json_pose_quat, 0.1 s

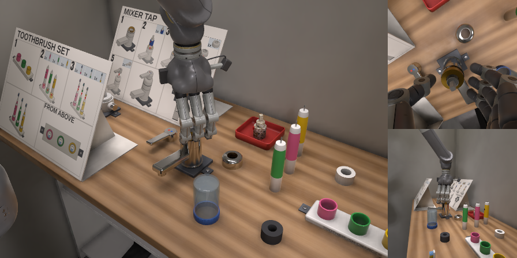R 574 -180 125, 0 0 -100, -76 -65 0, 66, tips 0 -46 176, 30 43 178, 0 43 178, -30 43 178. Base. Camera -111 -482 616, 76 33 -56, 38 -93 -2
{"arm": {"position": [0.574, -0.180, 0.125], "rotation": [0.002, 0.909, -0.416, 0.000], "gripper": 0.066, "thumb": [0.000, -0.046, 0.176], "index": [0.030, 0.043, 0.178], "middle": [0.000, 0.043, 0.178], "ring": [-0.030, 0.043, 0.178]}, "base": [0.000, 0.000, 0.000]}

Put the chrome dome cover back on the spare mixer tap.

{"arm": {"position": [0.575, -0.185, 0.162], "rotation": [0.002, 0.910, -0.414, 0.001], "gripper": 0.068, "thumb": [0.000, -0.047, 0.176], "middle": [0.000, 0.044, 0.178], "ring": [-0.030, 0.044, 0.178]}}
